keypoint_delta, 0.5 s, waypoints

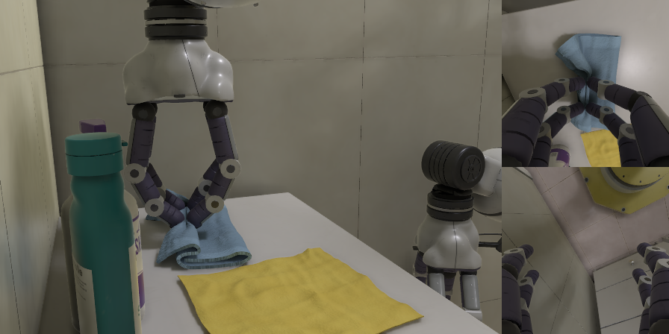R 377 548 928, 0 100 0, -16 0 -99, 202, tips 29 -117 235, 29 116 235, -29 116 235, -29 -116 235. L -100 216 701, 0 100 0, 99 0 14, 2, tips 29 15 233, 29 -13 233, -29 -14 233, -29 14 233. Camera 1063, 0 22 98, 100 2 0

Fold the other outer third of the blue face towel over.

R500500500 L500474501494500493503500504t500493498i500510496m500511496r500491496
